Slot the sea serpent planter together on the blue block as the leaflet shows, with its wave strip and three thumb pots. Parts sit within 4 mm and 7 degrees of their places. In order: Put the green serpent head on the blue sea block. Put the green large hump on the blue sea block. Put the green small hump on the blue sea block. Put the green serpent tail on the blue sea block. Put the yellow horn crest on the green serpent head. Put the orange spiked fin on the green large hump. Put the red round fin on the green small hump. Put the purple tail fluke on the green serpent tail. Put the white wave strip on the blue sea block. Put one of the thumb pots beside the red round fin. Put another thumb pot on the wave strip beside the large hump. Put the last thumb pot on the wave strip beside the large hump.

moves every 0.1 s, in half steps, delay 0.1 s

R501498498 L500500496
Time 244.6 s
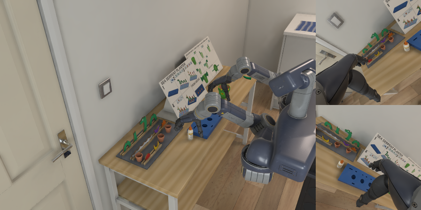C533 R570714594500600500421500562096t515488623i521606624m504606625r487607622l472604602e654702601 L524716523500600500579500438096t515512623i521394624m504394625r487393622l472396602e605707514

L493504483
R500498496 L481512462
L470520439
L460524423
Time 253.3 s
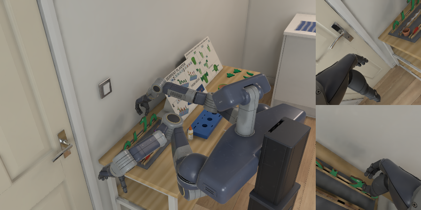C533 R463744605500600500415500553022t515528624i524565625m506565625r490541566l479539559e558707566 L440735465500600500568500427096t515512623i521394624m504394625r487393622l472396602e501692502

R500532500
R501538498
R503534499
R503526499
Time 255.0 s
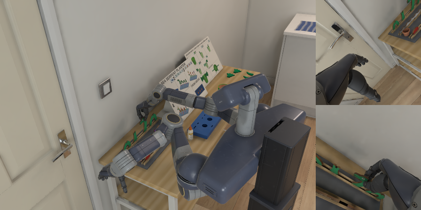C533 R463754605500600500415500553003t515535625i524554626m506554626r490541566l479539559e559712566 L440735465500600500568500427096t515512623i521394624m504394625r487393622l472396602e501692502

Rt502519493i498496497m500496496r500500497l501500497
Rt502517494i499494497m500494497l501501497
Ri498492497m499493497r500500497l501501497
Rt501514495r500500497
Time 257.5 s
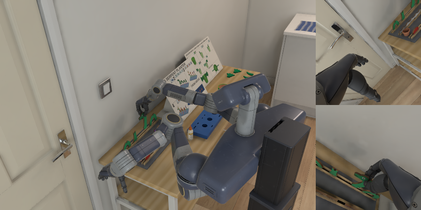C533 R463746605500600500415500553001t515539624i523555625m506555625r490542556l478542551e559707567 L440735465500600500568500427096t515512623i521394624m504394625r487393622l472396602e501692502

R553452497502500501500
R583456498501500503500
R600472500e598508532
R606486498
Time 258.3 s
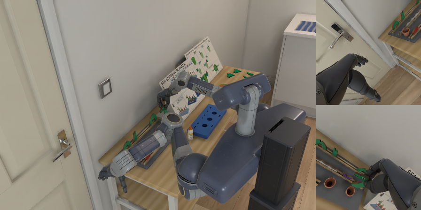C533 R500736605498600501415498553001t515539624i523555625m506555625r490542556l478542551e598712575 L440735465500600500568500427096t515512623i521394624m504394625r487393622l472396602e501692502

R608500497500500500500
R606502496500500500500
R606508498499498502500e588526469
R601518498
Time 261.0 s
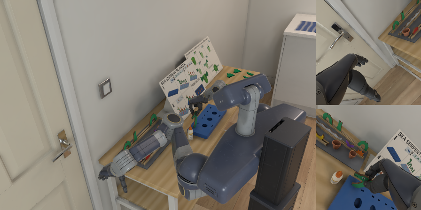C533 R540751606495600502415495553001t515539624i523555625m506555625r490542556l478542551e630730561 L441735465500600500568500427096t515512623i521394624m504394625r487393622l472396602e501692502

hold
hold
hold
R501504498
R501510498e504502497
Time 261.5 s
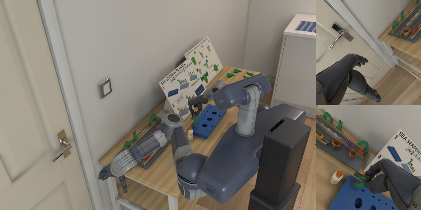C533 R539751606495600502415495553001t515539624i523555625m506555625r490542556l478542551e630730561 L441735465500600500568500427096t515512623i521394624m504394625r487393622l472396602e501692502

R499514497
R500512496
hold
Rt501513496r499501499
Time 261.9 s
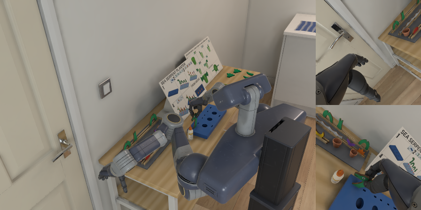C533 R539754605495600502415495553001t515539624i523555625m506555625r490542556l478542551e630731560 L441735465500600500568500427096t515512623i521394624m504394625r487393622l472396602e501692502

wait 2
Rt501507498i499496499m500496499
R501500498t500500499i500501500m500500501r501500500
Rt500499500i500502500m500502500
Rt500497500i500503500m500503500
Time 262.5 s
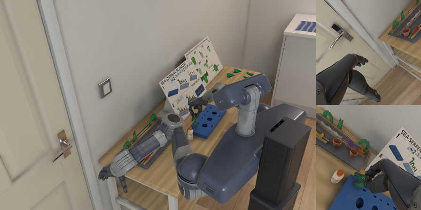C533 R539754605495600502415495553004t514537624i523556626m506556626r490543556l478542550e630731560 L441735465500600500568500427096t515512623i521394624m504394625r487393622l472396602e501692502

Rt500497500i500504500m500504499
Rt500492500i500507500m500507500r499499502l500499501
Rt500494500r499499504l500499503
Rr500497505l501498506
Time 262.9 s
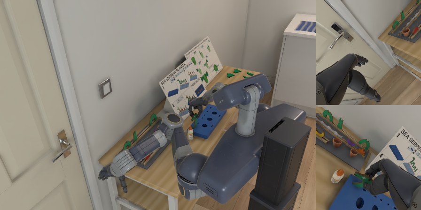C533 R539754606495600502415495553017t514531624i523563626m506563626r490542557l478541552e630731560 L441735465500600500568500427096t515512623i521394624m504394625r487393622l472396602e501692502

Rt501498500r500499506l500499504
hold
Rr500500504l500500502
Rr500500502
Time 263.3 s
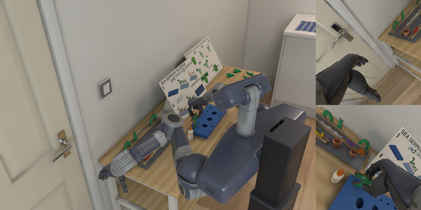C533 R539754606495600502415495553020t515529624i523564626m506564626r490540564l478540556e630731560 L441735465500600500568500427096t515512623i521394624m504394625r487393622l472396602e501692502

Rr500500502
Rl500500502
Rr500500501
Rl501500501
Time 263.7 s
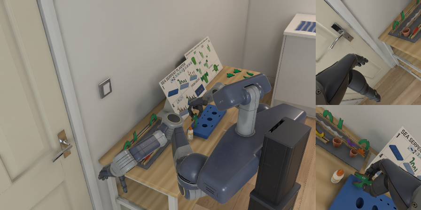C533 R539754606495600502415495553020t515529624i523564626m506564626r490540565l478540558e630731560 L441735465500600500568500427096t515512623i521394624m504394625r487393622l472396602e501692502

Rl501500501
R499486497
R499466497l500499501
R492452498503500499500t500499500i500501500m501501500
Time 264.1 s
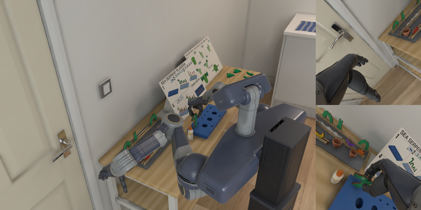C533 R539750606495600502415495553020t515529624i523564626m506564626r490540566l479540559e630730561 L441735465500600500568500427096t515512623i521394624m504394625r487393622l472396602e501692502

R479448503504500497500
R455454509504500495500e459452538
R427466518508500493500e436452545
R407480522512500490500e416456544
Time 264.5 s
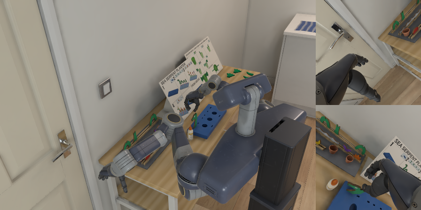C533 R530741608499600506415496552022t515528624i523565626m507565626r490540566l478539560e621720569 L441735465500600500568500427096t515512623i521394624m504394625r487393622l472396602e501692502

R402492524513500491500e407462537
R402496524513502491500e405468527
R402498524513502491500e399468520
R402500524513500491500e395470511
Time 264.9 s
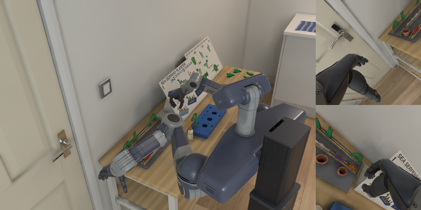C533 R508740614507599515415498553022t515528624i523565626m507565626r490540566l478539560e600712575 L440735465500600500568500427096t515512623i521394624m504394625r487393622l472396602e501692502

R404502524513500491500e394470502
R405510525513500491500
R409522523513500491500
R419538521513500491500
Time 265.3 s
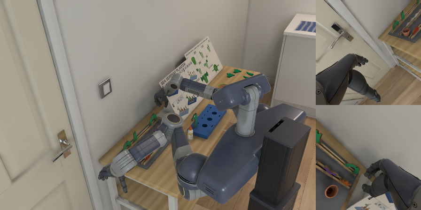C533 R487742620514596523415500553022t515528624i523565626m507565626r490540566l478539560e576707574 L440735465500600500568500427096t515512623i521394624m504394625r487393622l472396602e501692502

R434554517512500493500
R455554511509500495500
R472542507
R487524505503500499500
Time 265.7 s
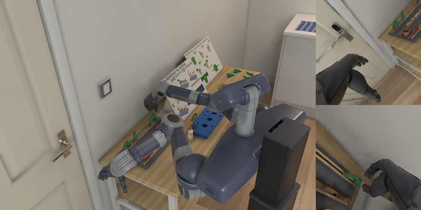C533 R476752624518594528415500553022t515528624i523565626m507565626r490540566l478539560e562709568 L440735465500600500568500427096t515512623i521394624m504394625r487393622l472396602e501692502

hold
hold
hold
hold
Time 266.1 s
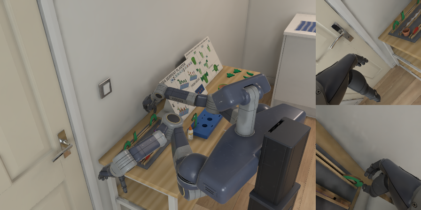C533 R475754624518594529415500553022t515528624i523565626m507565626r490540566l478539560e561710567 L440735465500600500568500427096t515512623i521394624m504394625r487393622l472396602e501692502

hold
R503500499
hold
R504500497
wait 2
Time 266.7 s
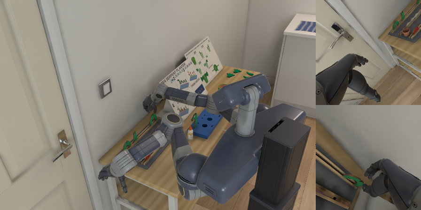C533 R475754624518594529415500553022t515528624i523565626m507565626r490540566l478539560e561710568 L440735465500600500568500427096t515512623i521394624m504394625r487393622l472396602e501692502

R501512498
R500526500
R501534498
R503534499
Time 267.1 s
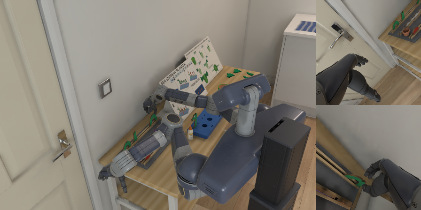C533 R475758624518594529415500553022t515528624i523565626m507565626r490540566l478539560e561712567 L440735465500600500568500427096t515512623i521394624m504394625r487393622l472396602e501692502

R503528499
R501518498
R502510496
hold
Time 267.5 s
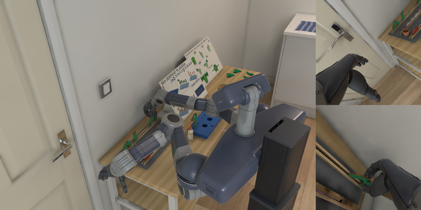C533 R475764624518594529415500553022t515528624i523565626m507565626r490540566l478539560e561715567 L440735465500600500568500427096t515512623i521394624m504394625r487393622l472396602e501692502

hold
Rt500504500i500495500m500495500
Rt500505500i500494500m500494500
Rm500494499
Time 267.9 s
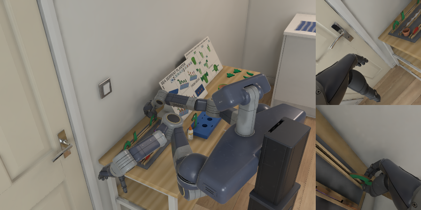C533 R475764624518594529415500553015t515531624i523561626m507561626r490540566l478539560e561715567 L440735465500600500568500427096t515512623i521394624m504394625r487393622l472396602e501692502

Rt500504500i500494499m500494499
Rt500504500i500494500m500494500
Rt500504500i500495500
Rt500504500i500495500m500495500
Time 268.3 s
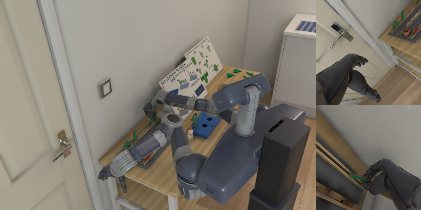C533 R475764624518594529415500553005t515535624i524555626m507555626r490540566l478539560e561715567 L440735465500600500568500427096t515512623i521394624m504394625r487393622l472396602e501692502

Rt500502499i500498499m499498499
Rt501508497i499496498m499496497r500500499l501500498
Rt501514495i498495497m499494496r500500497
Rt501515495i498494498l501500497
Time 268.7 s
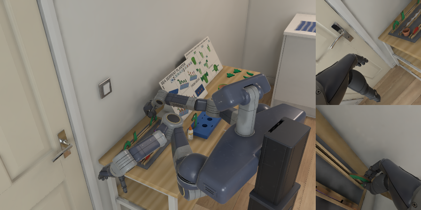C533 R475764624518594529415500553002t515536624i523554625m506553625r490540565l479539558e561715567 L440735465500600500568500427096t515512623i521394624m504394625r487393622l472396602e501692502

Rr500500497
Rm500494497r500500497l501500497
Ri499493497r500500497
Rr500500497l500501498
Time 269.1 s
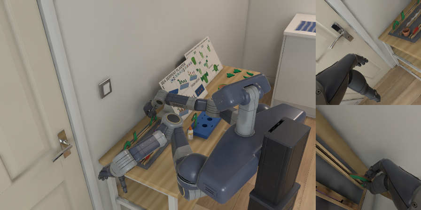C533 R475764624518594529415500553001t515537624i523554625m507553625r490540561l479539555e561715567 L440735465500600500568500427096t515512623i521394624m504394625r487393622l472396602e501692502

R503494499r500500497l500500498e496490500
R503478499
R501464498r500501498l500501498
R502462496
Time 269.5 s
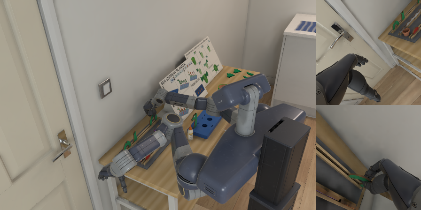C533 R475760624518594529415500553001t515537624i523553625m507553625r490540558l479539553e561712567 L440735465500600500568500427096t515512623i521394624m504394625r487393622l472396602e501692502

R502468496
R501482498r499501499l500501499
hold
R502498496
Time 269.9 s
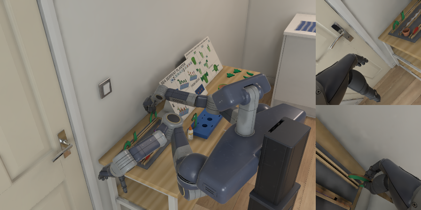C533 R475756624518594529415500553001t515537624i523553625m507553625r490541557l478541552e561710567 L440735465500600500568500427096t515512623i521394624m504394625r487393622l472396602e501692502

Rr500501499l500501499
hold
R503496499
R508480497
R520462496
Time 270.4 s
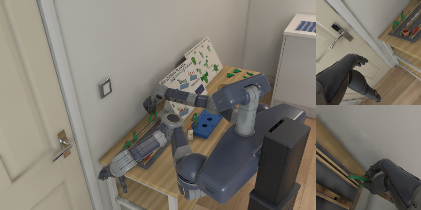C533 R476755624518594529415500553001t515537624i523553625m507553625r490542556l478542551e562710568 L440735465500600500568500427096t515512623i521394624m504394625r487393622l472396602e501692502

R547454490
R571458477e581490530
R574472449
R565486425
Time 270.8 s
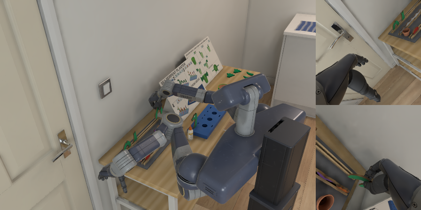C533 R488746619518594529415500553001t515537624i523553625m507553625r490542556l478542551e578708574 L441735465500600500568500427096t515512623i521394624m504394625r487393622l472396602e501692502

R566496419
R573500431e573512506
R586500470e579508503
R595500511e586508497
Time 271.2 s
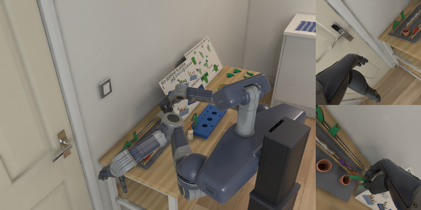C533 R505746606518594530415499553001t515537624i523553625m507553625r490542556l478542551e595711576 L440735465500600500568500427096t515512623i521394624m504394625r487393622l472396602e501692502

R597500534e584510492
R595500542e578510487
R594500544e578508482
R594500544498500499500
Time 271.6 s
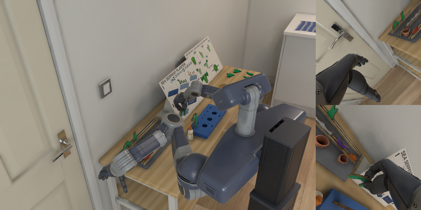C533 R526746615518594529415500553001t515537624i523553625m507553625r490542556l478542551e614713573 L440735465500600500568500427096t515512623i521394624m504394625r487393622l472396602e501692502

R596508536
R593520523
R576534508
R554540499e541524471
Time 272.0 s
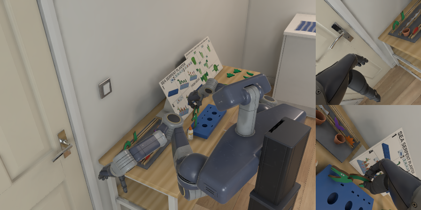C533 R545751621518594528415501553001t515537624i523553625m507553625r490542556l478542551e629719566 L441735465500600500568500427096t515512623i521394624m504394625r487393622l472396602e501692502

R529536496
R508528497
R499516497
hold
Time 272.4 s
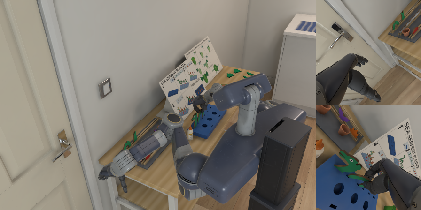C533 R549757621519594528415501553001t515537624i523553625m507553625r490542556l478542551e632722563 L440735465500600500568500427096t515512623i521394624m504394625r487393622l472396602e501692502

hold
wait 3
R499496497
hold
hold
